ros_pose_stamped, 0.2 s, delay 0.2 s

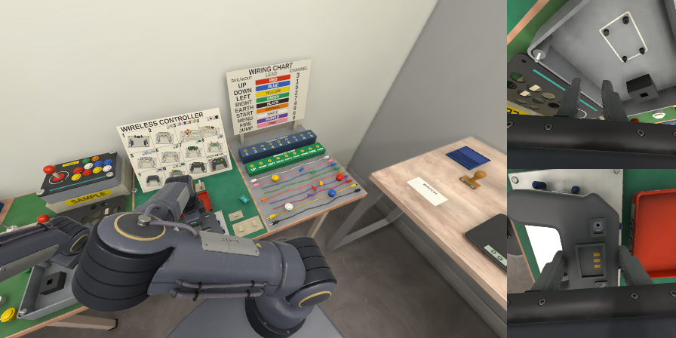R 422 -71 857, 0 0 -100, 97 -25 0, 65. L 519 251 893, 36 24 -90, -56 83 0, 26. Base. Camera 36 -45 1527, 53 -40 -75, -60 -80 0
right_pose: {position: {x: 0.4218, y: -0.0710, z: 0.8567}, orientation: {x: 0.789, y: 0.614, z: 0.000, w: 0.001}}
right_gripper: {position: 0.0648}
left_pose: {position: {x: 0.5187, y: 0.2513, z: 0.8934}, orientation: {x: -0.284, y: 0.933, z: 0.063, w: 0.210}}
left_gripper: {position: 0.0256}
base: {forward: 0.0000, left: 0.0000, turn_left: 0.000}

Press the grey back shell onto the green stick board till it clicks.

right_pose: {position: {x: 0.4220, y: -0.0712, z: 0.8572}, orientation: {x: 0.789, y: 0.614, z: -0.001, w: 0.002}}
right_gripper: {position: 0.0763}
left_pose: {position: {x: 0.5186, y: 0.2513, z: 0.8932}, orientation: {x: -0.284, y: 0.933, z: 0.064, w: 0.210}}
